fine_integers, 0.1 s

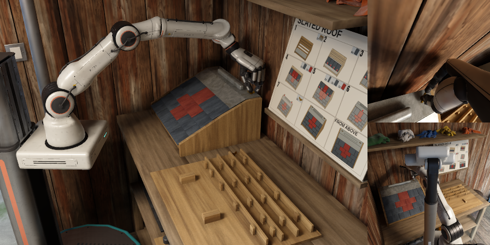R 827 296 239, 4 0 -100, 94 -33 4, 0, tips 18 57 174, 23 83 178, 9 62 100, -14 58 89, -30 56 81. Base. Camera 690 -1356 928, -10 88 -46, 100 9 -4
82719,29568,23929,25425,18065,542,0,1813,5701,17436,2257,8290,17823,923,6206,10028,-1399,5772,8907,-3048,5602,8058,0,0,0

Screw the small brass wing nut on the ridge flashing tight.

82434,29820,23537,25075,18654,423,56,2099,5144,17617,2258,8288,17723,920,6213,10140,-1411,5730,9060,-3028,5609,8168,4,25,3
